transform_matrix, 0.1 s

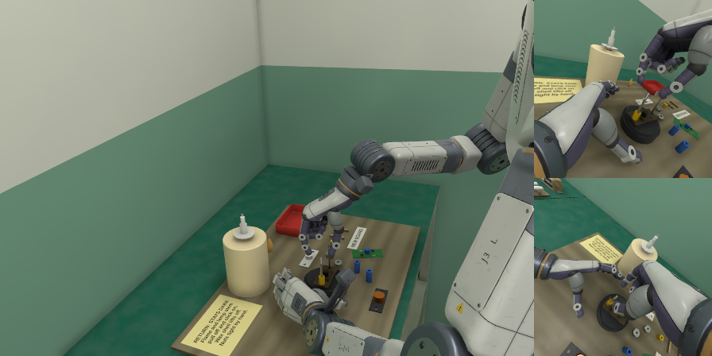R 451 -31 130, -5 20 -98, 96 27 1, 19, tips 15 23 124, 15 71 125, 7 43 74, -10 40 66, -22 39 59. L 456 -2 49, -1 -87 -50, -97 13 -20, 96, tips 15 24 116, 21 -118 116, 5 -119 118, -12 -119 114, -28 -115 94. Base. Camera 181 748 696, 40 -81 -43, -91 -42 -6
right matrix: -0.265 0.963 -0.046 0.451 0.942 0.269 0.200 -0.031 0.205 0.010 -0.979 0.130; gripper: 0.019; thumb: 0.015 0.023 0.124; index: 0.015 0.071 0.125; middle: 0.007 0.043 0.074; ring: -0.010 0.040 0.066; little: -0.022 0.039 0.059
left matrix: -0.233 -0.972 -0.011 0.456 -0.484 0.126 -0.866 -0.002 0.843 -0.197 -0.500 0.049; gripper: 0.096; thumb: 0.015 0.024 0.116; index: 0.021 -0.118 0.116; middle: 0.005 -0.119 0.118; ring: -0.012 -0.119 0.114; little: -0.028 -0.115 0.094
base: 0.000 0.000 0.000

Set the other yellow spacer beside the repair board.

right matrix: -0.265 0.963 -0.046 0.451 0.942 0.269 0.200 -0.031 0.205 0.010 -0.979 0.100; gripper: 0.013; thumb: 0.015 0.027 0.124; index: 0.015 0.066 0.125; middle: 0.007 0.043 0.073; ring: -0.010 0.040 0.065; little: -0.021 0.039 0.059
left little: -0.028 -0.116 0.094
